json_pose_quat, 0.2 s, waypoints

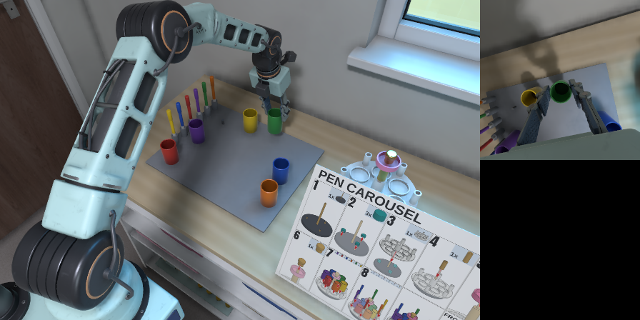R 722 69 122, 27 -1 -96, 0 -100 1, 47. Base. Camera -7 -331 822, 53 40 -74, 57 -82 -4
{"arm": {"position": [0.722, 0.069, 0.122], "rotation": [0.006, 0.991, 0.001, 0.136], "gripper": 0.047}, "base": [0.000, 0.000, 0.000]}

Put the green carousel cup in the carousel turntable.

{"arm": {"position": [0.730, 0.042, 0.165], "rotation": [0.007, 0.991, -0.008, 0.131], "gripper": 0.043}}
